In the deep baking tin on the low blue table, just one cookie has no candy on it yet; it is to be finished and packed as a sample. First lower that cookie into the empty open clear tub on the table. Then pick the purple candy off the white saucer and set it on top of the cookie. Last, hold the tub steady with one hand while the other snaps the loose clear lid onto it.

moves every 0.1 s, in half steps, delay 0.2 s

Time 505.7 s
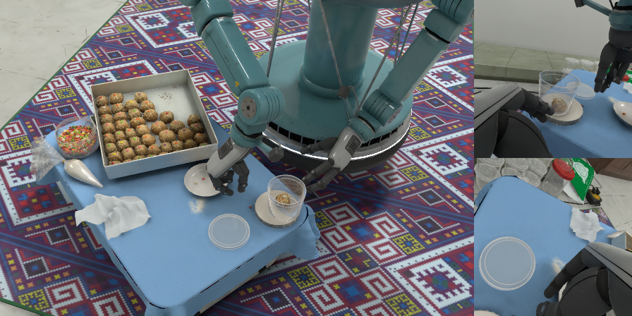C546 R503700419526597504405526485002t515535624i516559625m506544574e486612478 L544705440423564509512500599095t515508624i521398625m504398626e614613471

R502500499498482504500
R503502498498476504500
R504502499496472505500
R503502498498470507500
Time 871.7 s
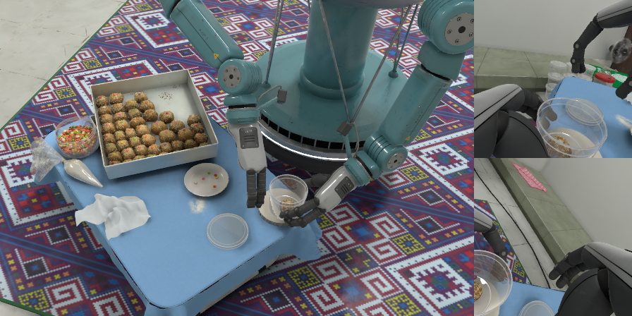C546 R516686411501600493515493401056t515512624i521584625m504582625e469609489 L534704414425561524531500595068t515494625i521411626m505412625e598611441

R553512535496486498500m500499500
R539510526497490500500t501514498i500491499m500496499
R525506517498494501500t500500499i500499500m500500501
R513502508500496500500t500509499i500494500m500496500
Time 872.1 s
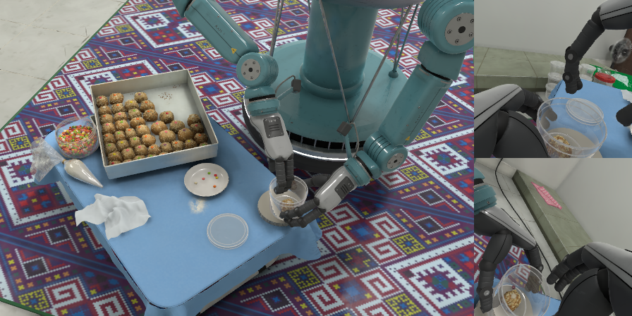C546 R528688419503599490526490404048t515515624i521577625m504579625e473610493 L534704414425562524531500595068t515494625i521411626m504412625e598611441

Rt499495501i500504501m500500501
hold
hold
Rm500501500
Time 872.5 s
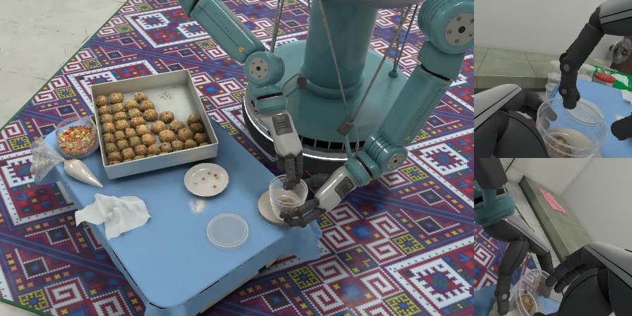C546 R530689420503599490529490405040t515521624i521574625m504576625e474611493 L534704414425562524531500595068t515494625i521411626m504412625e598611441

hold
hold
L500500500497500500500e516504501
L498498501496500498500e530506503
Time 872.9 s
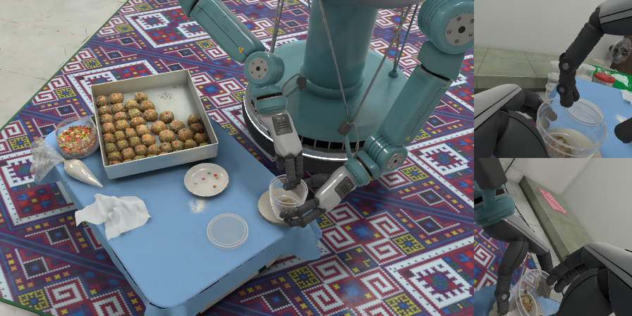C546 R530689420503599490529490405045t515517624i521577626m504577626e474611493 L534704414425561524531500595068t515494625i521411626m504412625e598611441

L500498503496500498500e531506505
L501498502495500496500
L501498502493500498500
L500498503494500499500
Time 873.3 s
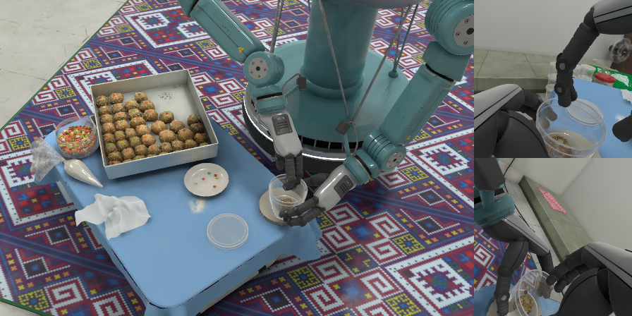C546 R530689420503599490529490405045t515517624i521577626m504577626e474611493 L534704415426563523531502595068t515494625i521411626m504412625e604612442

L498498501494500499500
L498498501496500498500
L500498500496500498500
hold
